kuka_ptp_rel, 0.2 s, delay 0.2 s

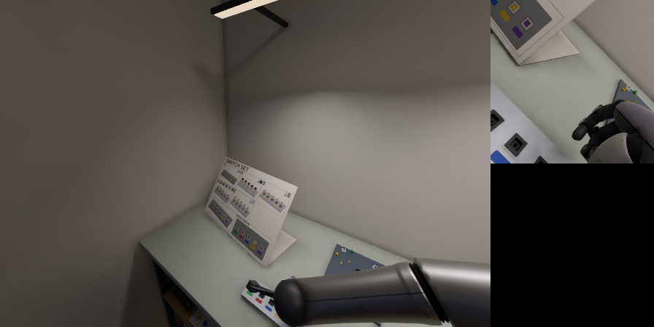R joints 131 32 44 127 -113 -66 131, 464 -84 35, 7 12 -99, 85 -53 0, 20, tips 14 17 91, 14 62 92, 6 37 63, -8 34 55. Torso joints 710. Base. Camera 143 6 562, 93 7 -36, 7 -100 0

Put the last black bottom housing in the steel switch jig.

PTP_REL {A1 2.16, A2 6.11, A3 -3.91, A4 -1.31, A5 -1.95, A6 7.27, A7 -12.20}
GRIP(20.9)
